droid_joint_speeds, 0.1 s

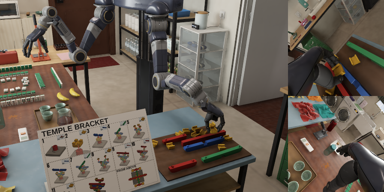R joints 12 45 4 104 7 -113 -11, 521 -280 319, 0 0 -100, 100 0 0, 96, tips 15 -12 123, 21 106 124, 4 106 125, -13 107 122, -28 104 102. L joints 59 32 6 70 -39 -90 71, 200 681 92, 0 1 -100, 77 -64 -1, 25, tips 15 -26 125, 23 -67 125, 6 -66 125, -10 -42 56, -22 -42 51. Torso joints 686. Base. Camera 1340 1281 837, -67 -61 -42, -68 73 1

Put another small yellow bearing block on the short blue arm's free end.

[0.00, 0.00, 0.00, 0.00, 0.00, 0.00, 0.00, 0.00, 0.000, 0.000, 0.000, 0.000, 0.000, 0.000, 0.000, 0.000, 0.000, 0.000, 0.000, 0.000, 0.000, 0.000, 0.000, -0.39, -0.45, -0.21, 0.72, 0.10, -0.11, -0.27, 0.89, 0.000, 0.000, 0.000, 0.000, 0.000, 0.000, 0.000, 0.000, 0.000, 0.000, 0.000, 0.000, 0.000, 0.000, 0.000, 0.000, 0.000, 0.000, 0.00]
